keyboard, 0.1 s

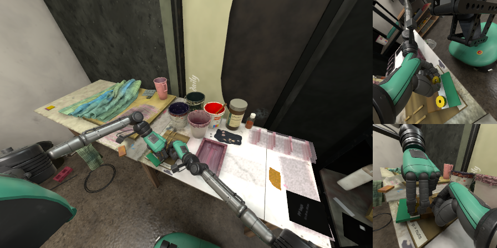R -118 559 393, -65 69 32, -13 -51 85, 0, tips 21 44 80, 19 40 121, 6 44 75, -10 40 66, -22 38 60. L -156 550 351, 3 100 3, -81 1 59, 16, tips 15 -32 123, 24 -63 125, 5 -64 124, -10 -43 56, -22 -42 50. Base. Camera 596, -3 69 73, 100 4 0

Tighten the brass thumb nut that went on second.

L> d1 w1 i1 e12 x15
